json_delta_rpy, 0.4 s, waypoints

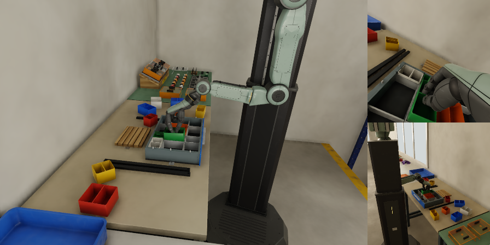R 230 -422 98, 16 3 -99, 15 -99 0, 0, tips 20 47 149, 31 63 150, 8 65 149, -13 52 67. Base. Camera 1214 -26 653, -85 -30 -43, -35 94 4

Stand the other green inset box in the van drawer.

{"arm": {"position": {"x": -2.4, "y": 1.9, "z": -22.5}, "rotation": {"roll": -1.1, "pitch": -2.2, "yaw": 0.1}, "thumb": {"thumb_x": 2.7, "thumb_y": 15.0, "thumb_z": -5.0}, "index": {"index_x": -2.1, "index_y": -7.8, "index_z": -3.0}, "middle": {"middle_x": 0.3, "middle_y": -5.6, "middle_z": -2.3}, "ring": {"ring_x": 0.0, "ring_y": 0.0, "ring_z": -0.1}}}
